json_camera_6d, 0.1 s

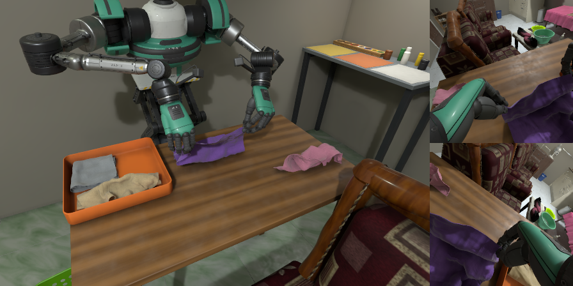R -81 8 753, 1 71 71, 45 63 -64, 0, tips 15 42 123, 20 55 125, 4 55 125, -13 50 121, -27 52 110. L 100 -47 833, -43 77 47, -44 -63 63, 0, tips 14 -41 126, 22 -50 126, 4 -50 126, -13 -47 122, -28 -49 109. Base. Camera 541, 1 -83 -56
{"right": {"position": [-0.081, 0.008, 0.753], "rotation": [0.894, -0.325, 0.308, 0.448, 0.627, -0.638], "gripper": 0.000, "thumb": [0.015, 0.042, 0.123], "index": [0.020, 0.055, 0.125], "middle": [0.004, 0.055, 0.125], "ring": [-0.013, 0.050, 0.121], "little": [-0.027, 0.052, 0.110]}, "left": {"position": [0.100, -0.047, 0.833], "rotation": [-0.785, -0.067, -0.616, -0.443, -0.635, 0.633], "gripper": 0.000, "thumb": [0.014, -0.041, 0.126], "index": [0.022, -0.050, 0.126], "middle": [0.004, -0.050, 0.126], "ring": [-0.013, -0.047, 0.122], "little": [-0.028, -0.049, 0.109]}, "base": [0.000, 0.000, 0.000]}

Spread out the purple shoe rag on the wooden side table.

{"right": {"position": [-0.073, 0.032, 0.750], "rotation": [0.896, -0.318, 0.311, 0.445, 0.644, -0.622], "gripper": 0.000, "thumb": [0.017, 0.050, 0.120], "index": [0.020, 0.047, 0.122], "middle": [0.004, 0.054, 0.124], "ring": [-0.013, 0.051, 0.121], "little": [-0.027, 0.052, 0.110]}, "left": {"position": [0.108, -0.023, 0.830], "rotation": [-0.785, -0.051, -0.617, -0.442, -0.651, 0.616], "gripper": 0.000, "thumb": [0.016, -0.057, 0.121], "index": [0.021, -0.043, 0.123], "middle": [0.004, -0.045, 0.124], "ring": [-0.013, -0.048, 0.122], "little": [-0.028, -0.050, 0.109]}, "base": [0.000, 0.000, 0.000]}
